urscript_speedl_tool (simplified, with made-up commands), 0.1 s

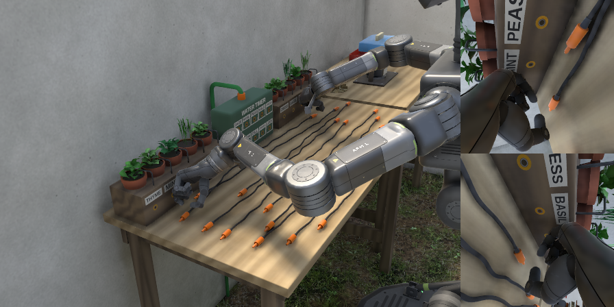R 303 685 1750, 46 74 48, -73 0 69, 10, tips 18 29 106, 18 64 107, 6 44 74, -10 40 66, -21 39 59. L -162 686 1069, -32 74 -59, 88 -1 -48, 11, tips 17 -28 107, 17 -65 108, 6 -44 74, -10 -40 66, -21 -39 60. Base. Camera 1524, -3 44 90, 100 6 0

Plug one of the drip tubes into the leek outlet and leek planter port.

right: speedl(in_tool([0.005, 0.016, 0.001, 0.05, 0.03, 0.03]), a=5)
right: rq_move(225)
right: set_thumb([0.000, 0.000, 0.000])
right: set_index([0.000, 0.000, 0.000])
right: set_middle([0.000, 0.000, 0.000])
right: set_ring([0.000, 0.000, 0.000])
right: set_little([0.000, 0.000, 0.000])
left: speedl(in_tool([-0.002, -0.019, 0.005, 0.00, -0.01, -0.03]), a=5)
left: rq_move(226)
left: set_thumb([0.000, 0.000, 0.000])
left: set_index([0.000, 0.000, 0.000])
left: set_middle([0.000, 0.000, 0.000])
left: set_ring([0.000, 0.000, 0.000])
left: set_little([0.000, 0.000, 0.000])
set_base([0.000, 0.000, 0.00])
